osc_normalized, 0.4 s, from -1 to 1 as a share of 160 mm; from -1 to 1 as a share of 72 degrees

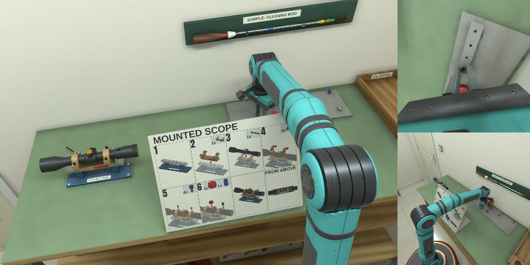R 737 -26 886, 0 0 -100, 89 46 0, 17. Base. Camera -147 281 1757, 70 -6 -72, -15 -99 -7

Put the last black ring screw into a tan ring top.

[-0.001, -0.002, 0.011, 0.000, 0.000, 0.000, 1.00, 0.000, 0.000, 0.000]
